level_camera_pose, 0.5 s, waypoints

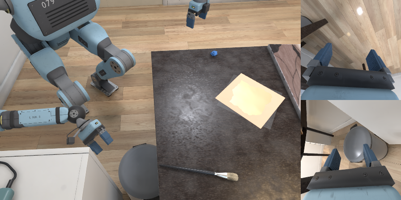R -217 761 329, 65 44 -62, -71 64 -29, 63. L 212 559 898, 0 100 0, 68 0 73, 94. Camera 1276, -2 81 59, 100 3 0
R446690332565544438429564471063 L553640474500600500568500573094

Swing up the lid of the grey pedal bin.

R450715318547553429424564498063
